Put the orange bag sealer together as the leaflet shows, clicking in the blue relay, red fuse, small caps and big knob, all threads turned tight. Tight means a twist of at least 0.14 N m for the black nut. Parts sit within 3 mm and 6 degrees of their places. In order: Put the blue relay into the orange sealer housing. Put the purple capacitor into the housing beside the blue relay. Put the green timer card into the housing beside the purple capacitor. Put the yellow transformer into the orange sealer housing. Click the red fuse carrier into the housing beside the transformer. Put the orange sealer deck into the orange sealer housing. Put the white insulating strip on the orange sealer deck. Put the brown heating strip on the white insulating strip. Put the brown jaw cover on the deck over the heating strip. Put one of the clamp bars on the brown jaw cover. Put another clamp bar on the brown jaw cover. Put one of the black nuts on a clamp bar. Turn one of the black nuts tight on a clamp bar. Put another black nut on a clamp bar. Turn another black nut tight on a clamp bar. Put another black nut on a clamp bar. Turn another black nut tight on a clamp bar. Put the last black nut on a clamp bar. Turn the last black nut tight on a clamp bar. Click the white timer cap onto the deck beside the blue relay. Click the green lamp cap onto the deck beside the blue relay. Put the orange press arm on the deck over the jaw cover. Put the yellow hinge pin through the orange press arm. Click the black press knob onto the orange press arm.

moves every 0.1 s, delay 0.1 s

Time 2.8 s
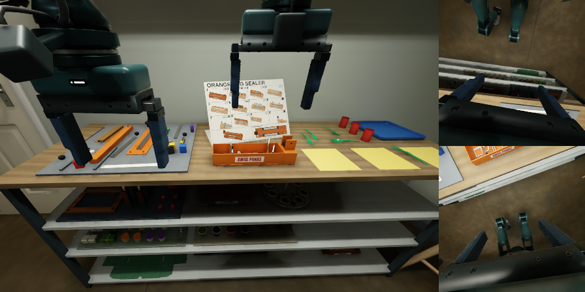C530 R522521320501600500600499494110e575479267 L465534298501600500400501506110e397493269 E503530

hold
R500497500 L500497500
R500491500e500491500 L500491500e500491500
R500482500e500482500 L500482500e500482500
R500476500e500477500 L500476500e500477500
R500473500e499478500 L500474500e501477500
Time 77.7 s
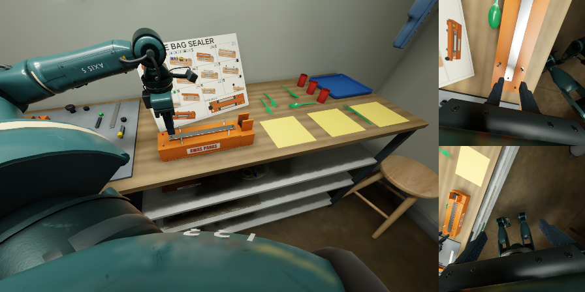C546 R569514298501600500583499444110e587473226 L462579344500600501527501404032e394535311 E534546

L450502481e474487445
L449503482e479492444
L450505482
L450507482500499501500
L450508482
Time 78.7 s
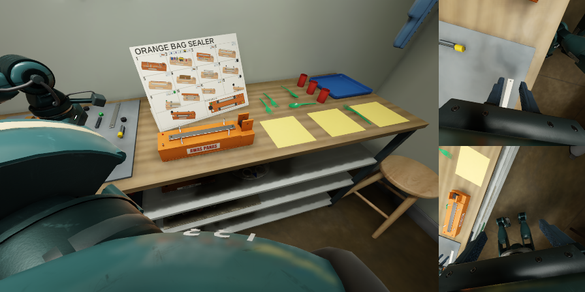C546 R569514298501600500583499444110e587473226 L409585325501600500529500404032e380526255 E534546

L455509483500499500500e506502473
L463508487e505501480
L473505490e504500488
L486502495e501502494
Le500501498
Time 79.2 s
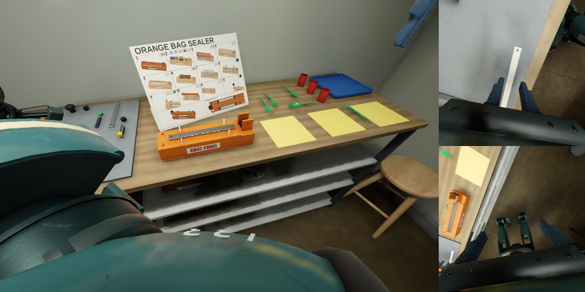C546 R569513298501600500583499444110e587472226 L387589317501600500530500405032e383527242 E534546

hold
hold
hold
L500500500
L499507500
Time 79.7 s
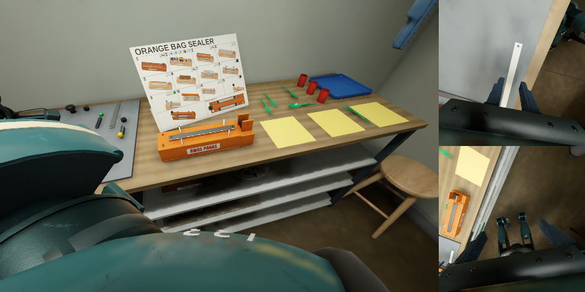C546 R569514298501600500583499444110e587473226 L386590316500600500530500405032e383528241 E534546

L498519501
L498526501
L499525501
L500520500e499507501
L500516500e499507501
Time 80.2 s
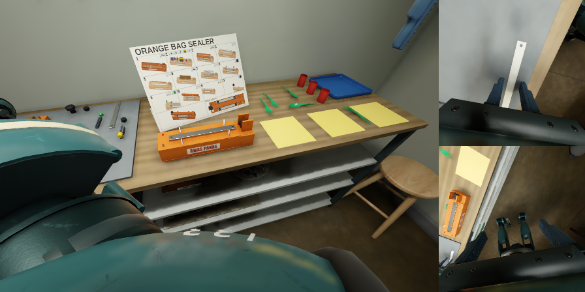C546 R569514298501600500583499444110e587472226 L386601317500600500530500405032e382530243 E534546

L500511500e499505502
L500505500
hold
hold
hold
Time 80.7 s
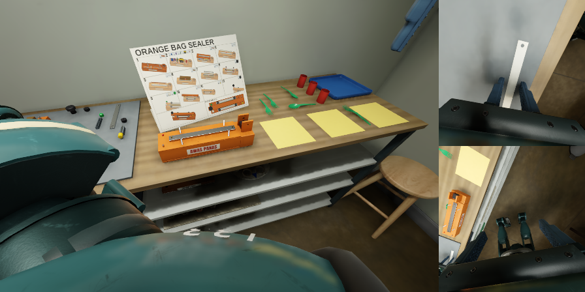C546 R568515298501600500583499444110e587473226 L385604317500600500530500405032e382532243 E534546

L500502500500500500468
hold
hold
hold
hold
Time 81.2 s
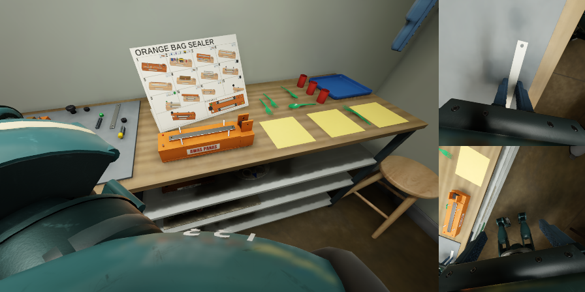C546 R569515298501600500583499444110e587473226 L386604317500600500530500405017e382532243 E534546

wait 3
L500486500
L501470500
L508459502e502488498
L518457506500501500500e500492503
L530462511
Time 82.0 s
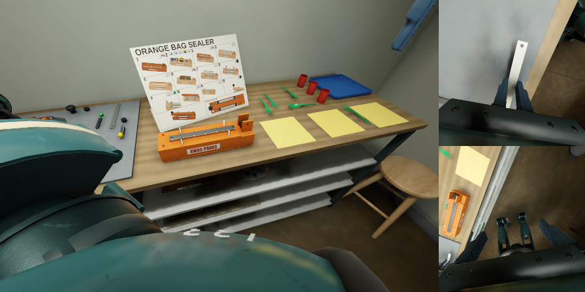C546 R569514298501600500583499444110e587473226 L387594317500600501530501405016e382528242 E534546

L540470514
L546478516
L548482517
L549487517500501500500e496500540
L550492518
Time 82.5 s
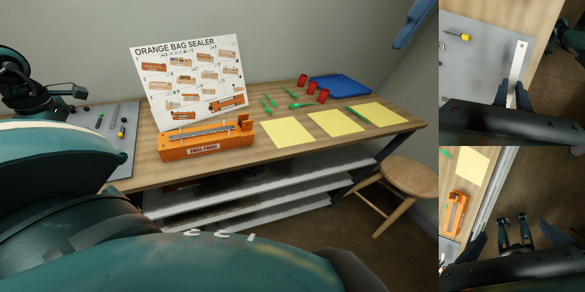C546 R568514298501600500583499444110e587473226 L407578324500600500529500404016e380524254 E534546

L550496518
L550498518
L551499518
L551500518
L550500518500501500500
